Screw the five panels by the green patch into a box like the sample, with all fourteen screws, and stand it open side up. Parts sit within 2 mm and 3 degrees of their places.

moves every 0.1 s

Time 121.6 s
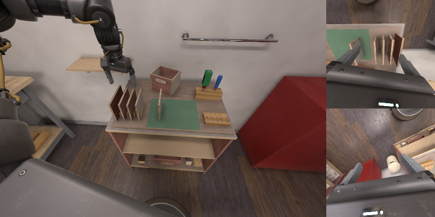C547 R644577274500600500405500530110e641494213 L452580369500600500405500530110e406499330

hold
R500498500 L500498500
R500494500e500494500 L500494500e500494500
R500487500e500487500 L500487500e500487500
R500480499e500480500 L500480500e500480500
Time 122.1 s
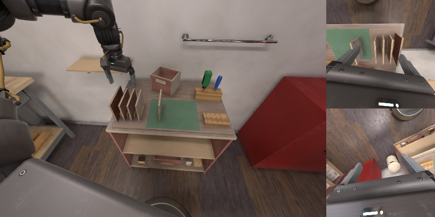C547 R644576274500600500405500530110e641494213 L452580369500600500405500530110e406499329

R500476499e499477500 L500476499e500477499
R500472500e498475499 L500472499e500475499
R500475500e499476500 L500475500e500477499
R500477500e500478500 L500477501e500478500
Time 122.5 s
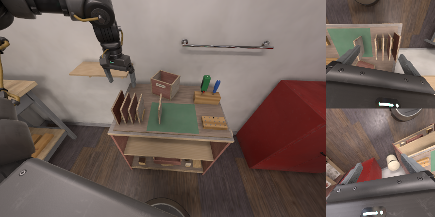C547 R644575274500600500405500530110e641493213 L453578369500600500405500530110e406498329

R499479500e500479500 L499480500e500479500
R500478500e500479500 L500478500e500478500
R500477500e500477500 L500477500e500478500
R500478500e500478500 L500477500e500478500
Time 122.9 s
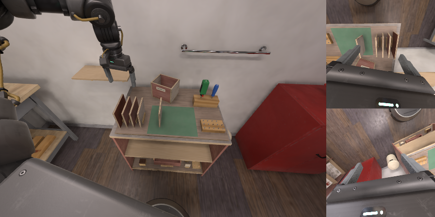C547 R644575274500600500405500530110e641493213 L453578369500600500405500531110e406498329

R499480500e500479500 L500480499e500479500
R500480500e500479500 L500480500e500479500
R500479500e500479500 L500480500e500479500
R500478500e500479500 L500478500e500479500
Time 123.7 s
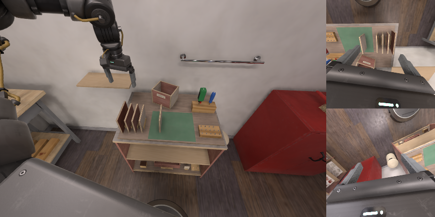C547 R644575274500600500405500530110e641493213 L453579369500600500405500530110e406498329

R500488500e502485501 L500488500e499485502
R500495500
hold
hold
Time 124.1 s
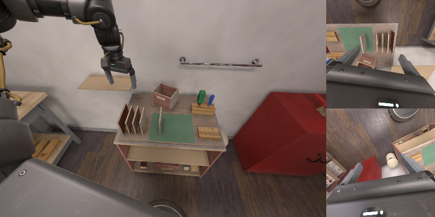C547 R644577274500600500405500530110e641494213 L453581369500600500405500531110e406499330

hold
hold
B501500499
B507500492
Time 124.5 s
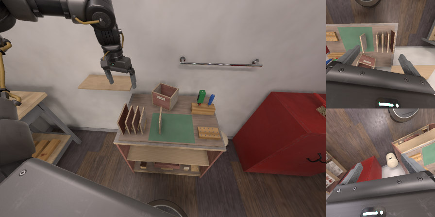C547 R644577274500600500405500530110e641494213 L453580369500600500405500530110e406499330

L500499500 B519500477
R501501501 B534499460
L505502505 B546498446
R506504505 L507503507 B556497435
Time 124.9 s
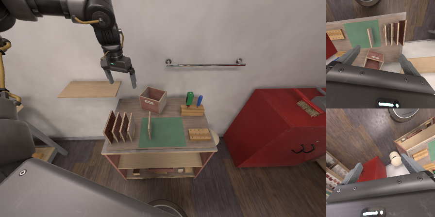C547 R644576274500600500405500530110e642494214 L453580369501600500405500531110e404499326

B562496429
B564496426
L501498498 B561496429
B556496434
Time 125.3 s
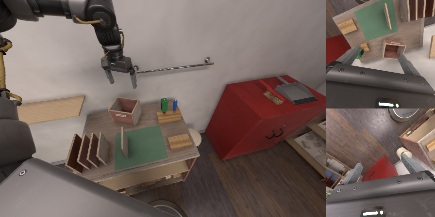C547 R644577273500600500405500530110e640494212 L453580369500600500405500530110e403499324

B547497445
B536498459
R498498498 L497499497 B523499476
R496497498 B509499492
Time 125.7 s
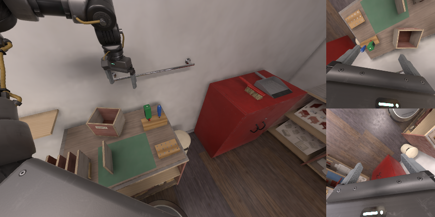C547 R644577273499600499405500530110e640494211 L452580369499600499405500530110e405499328

L494498495 B501499508
B499499521
B500499535
R500500503 L499501501 B500499547
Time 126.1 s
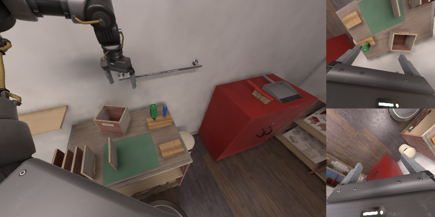C546 R644576274500600500405500530110e641494212 L453580370500600500405500530110e409499333

R501502506 B500499558
L499501503 B500499567
R498499501 B500499574
L496499497 B500499578
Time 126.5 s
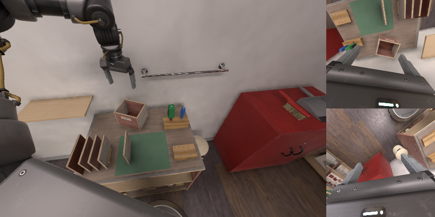C547 R644577274500600500405500530110e640494209 L452580369500600500405500530110e409499332

R497498498 B500499581
B500499580
B500499578
B501499572
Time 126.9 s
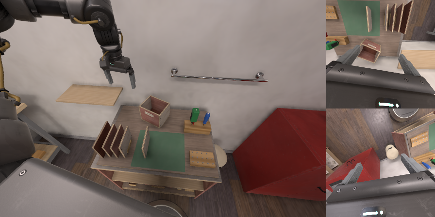C547 R643577274500600500405500530110e641494210 L452580369500600500405500530110e408499332

B501499565
B501499556
L500499500 B500499544
B500499531
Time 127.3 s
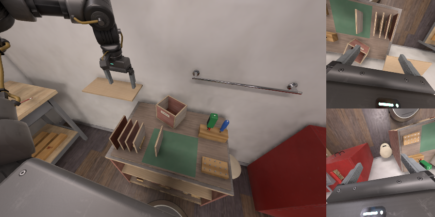C547 R644576274500600500405500530110e642494212 L452580369500600500405500530110e407499330

R502500498 L502499499 B500499517
R503501497 L503499499
L504500500
hold
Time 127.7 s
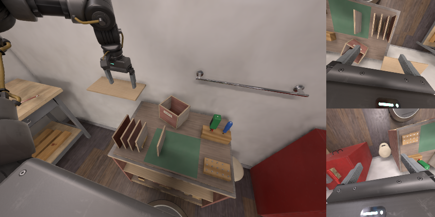C547 R644577274500600500405500530110e641494213 L453580369500600500405500531110e406499330

L500500500
hold
hold
hold
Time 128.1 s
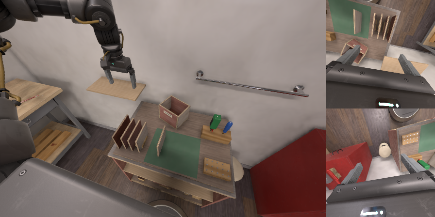C547 R644577274500600500405500530110e641494213 L453580369500600500405500530110e406499330

hold
hold
B500500500
R501500499
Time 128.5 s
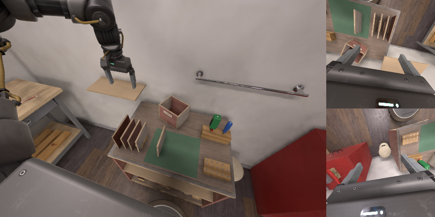C547 R644577274500600500405500530110e641494213 L452580369500600500405500530110e406499330

R503501498501500501500
R506502497503500503500
R509504495504499504500
R512506493505499505500e507514482
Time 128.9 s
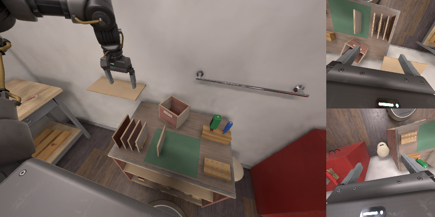C547 R647578272496600504405495529110e643497209 L453580369500600500405500530110e406499330

R514509492506498506500e508518478
R514512493508497507500e510523476
R513515494509497507500e512529476
R513519495510496508500e512534476
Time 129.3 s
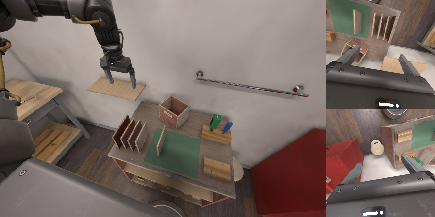C547 R652583270485598515405482525110e647506200 L453580369500600500405500530110e406499330

R512524496511494509500e513541477
R510529499513493510500e512545480
R506534504514491510500e512550484
R500539510515489510500e512557492
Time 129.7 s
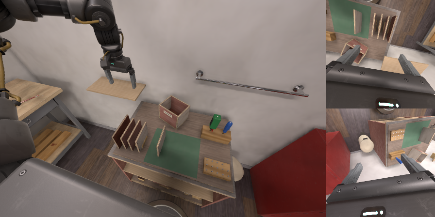C547 R655595270469590530407465509110e652524192 L452580369500600500405500530110e406499330

R494541518516487509500e511560500
R487543527517485508500e509562510
R480544535518483507500e507561518
R473542543519481506500e506559529
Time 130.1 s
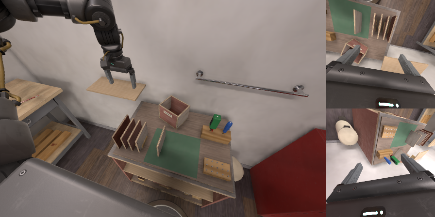C547 R649613282451577541413456479110e656550195 L452580369500600500405500530110e406499330

R465539550519478505500e502555541
R457534559521476503500e500549552
R450528563521474500500e495541559
R445522566522473497500e492532566
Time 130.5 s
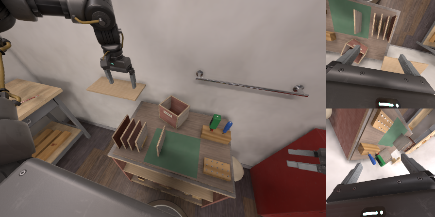C547 R631626305434562541429465439110e656570215 L452580369500600500405500530110e406499330

R440514567522472495500e488522572
R436507566523470493500e484512578
R435501563523469490500e479501579
R436499558523468488500e474491579
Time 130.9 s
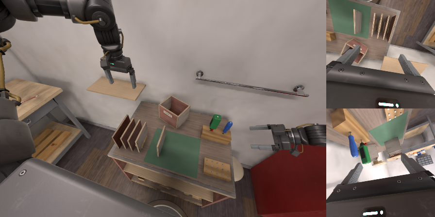C547 R606629332424558529461496408110e649576246 L452580369500600500405500530110e406499330

R439498551522467485500e469482576
R444500542520467483500e466475572
R451503533518467481500e463470565
R460507525515468480500
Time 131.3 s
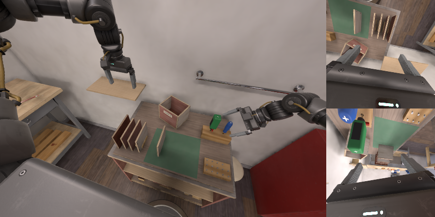C547 R584630348430570511510526404110e635566275 L452580369500600500405500530110e406499329

R471507519513469479500
R480507516512469479500
R489504515511470478500
R496501515510473479500e459468530
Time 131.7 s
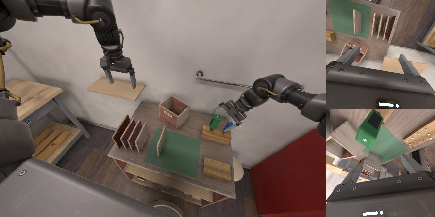C547 R577632355452587498557530424110e617555294 L452580369500600500405500530110e406499330

R502496516509475479500
R506492515508477480500
R509489515507479481500
R510487515506481483500
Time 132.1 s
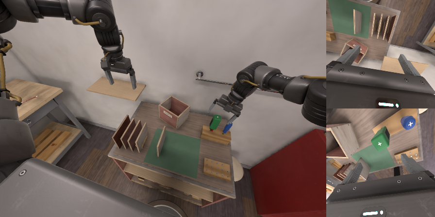C547 R579630361478597497584518449110e603544303 L453581369500600500405500530110e406500330

R510486514504484485500
R509486513504486487500
R508486511503489489500
R506488509502491491500
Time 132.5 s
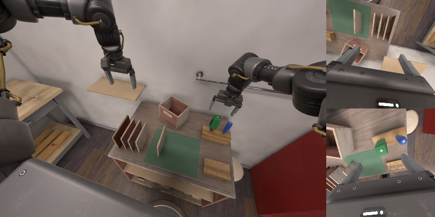C547 R583624366495600499594504467110e592538306 L453581369500600500405500530110e406500330

R505491506502494494500
R503495504501497496500
hold
R500500500
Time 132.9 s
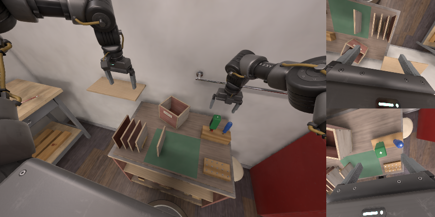C547 R584622368500600500596500471110e588536307 L452581369500600500405500530110e406500330

hold
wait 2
R500507500501500500460 L499502499500503500460
R500516500501499500460 L499504497500506500460
R500526499500499501460 L498509495500511500460
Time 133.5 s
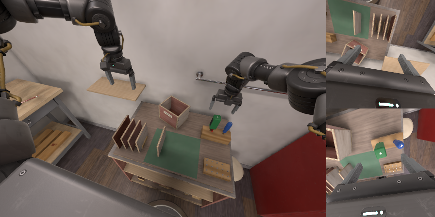C547 R584625368500600501596500471110e589538307 L452582369500600500406500534100e406500330

R500529500 L497512494500516500460
R500524500500500500470 L496514493500519499460
R500513500 L496514492501520499464
L496514491501520499500
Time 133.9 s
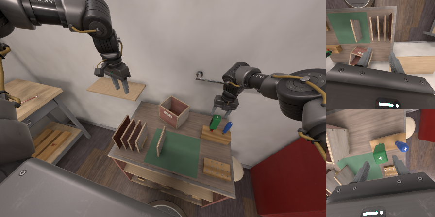C547 R584634368499600501596501472066e588544307 L451587366501600500417501556043e402503330

R500500499 L496514490502520499500
L497514490502520498500
L497514491502520498500e488506495
L497515492502520498500e489509497
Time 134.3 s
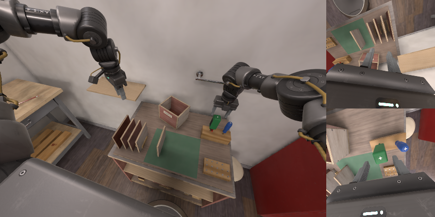C547 R584634368500600501596501472066e588544308 L450593363503600502436500577035e397506329

L497515491502520499500e486516500
L498514490502519498500
L497514490503519498500
L497514490504520498500
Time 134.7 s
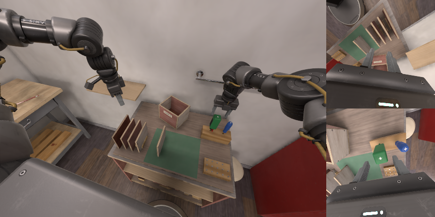C547 R584634368500600501596501472066e588544307 L448598359507600504460499592035e392511328

L498515490504520498500e486517498
L498515490504519498500e483521498
L498515490504519497500
L498514490505519497500
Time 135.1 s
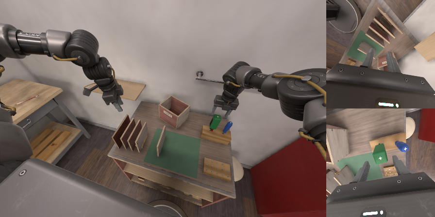C547 R584634368500600501596501472066e588544308 L447604355512599508487494599035e385518327

L498514490505519497500
L498515490506519498500
L499515490506519497500e483522493
L499515490507519497500e483524492
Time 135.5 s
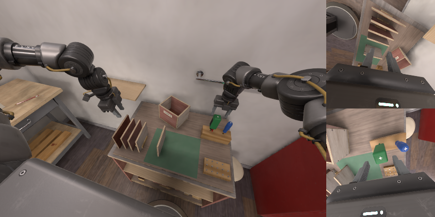C547 R584634368500600501596501472066e588544308 L447610351518598512513486598035e379525325

L499515491507518497500
L499515491508518497500
L499515491508518497500
L499515490509518498500
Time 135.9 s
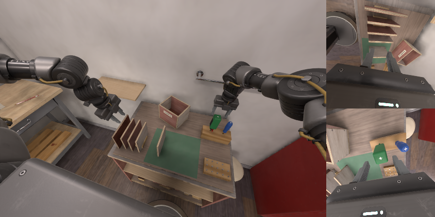C547 R584634368500600501596501472066e588544308 L446617347526595516537475589035e372533321

L499514491509518498500
L500515491510518497500
L500515491510517497500
L500515491511517497500
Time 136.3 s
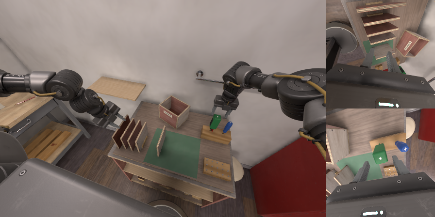C547 R584634368500600501596501472066e588544308 L446623344533592522557462573035e366540315

L500515492511517498500
L500516492512516498500
L500515492512516497500
L500515492512516497500
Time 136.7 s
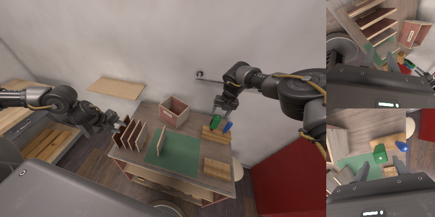C547 R584634368500600501596501472066e588544308 L446629340542587527570450551035e360548307

L500515493513515498500
L501516493514515498500
L501516493514514498500
L501517493515513498500
